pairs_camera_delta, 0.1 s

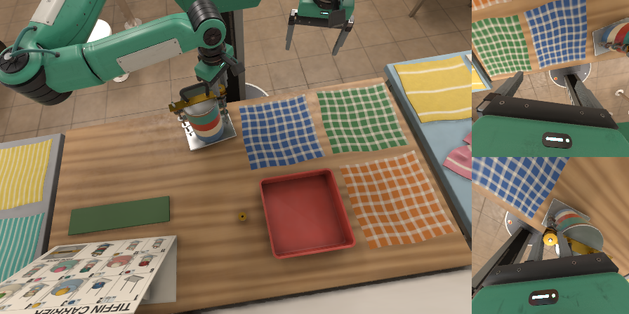R -48 -212 657, 7 35 93, -57 78 -25, 28. L 199 -289 561, 6 35 93, -97 -18 13, 110. Base. Camera 763, -6 -36 -93

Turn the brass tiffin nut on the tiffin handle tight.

R: position x=+0 y=+0 z=+0 rotation rx=+0.1 ry=-0.1 rz=+0.0 grip=+15 | L: position x=+0 y=+0 z=+0 | base forward=+0 left=+0 turn_left=+0.0
